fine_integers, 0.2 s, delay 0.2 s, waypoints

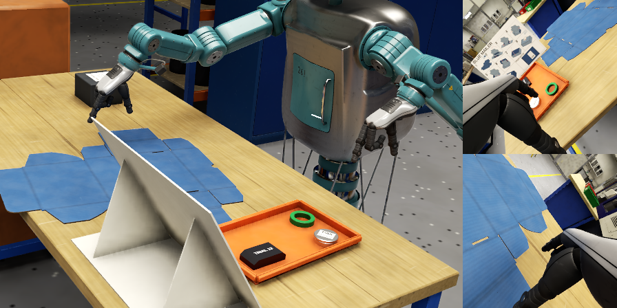R 725 -115 80, -5 -15 -99, 99 13 -7, 72, tips 15 -12 123, 15 106 124, 6 44 75. L 318 470 154, 0 0 -100, -100 0 0, 72, tips 15 12 123, 16 -105 124, 6 -44 75. Base. Camera 1393 1544 765, -49 -77 -40, -86 50 9
72537,-11504,8022,20247,23126,-2255,7178,1524,-1219,12302,1547,10552,12379,641,4365,7467,31819,46976,15409,22214,-22213,0,7166,1520,1224,12301,1579,-10530,12386,639,-4355,7464,0,0,0

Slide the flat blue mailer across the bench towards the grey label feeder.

72567,-11563,7989,20212,23106,-2265,7075,1500,-1198,12308,1569,10562,12423,643,4364,7455,32881,47251,14328,22214,-22213,0,7156,1513,1195,12310,1597,-10564,12424,642,-4353,7452,1,-8,-1
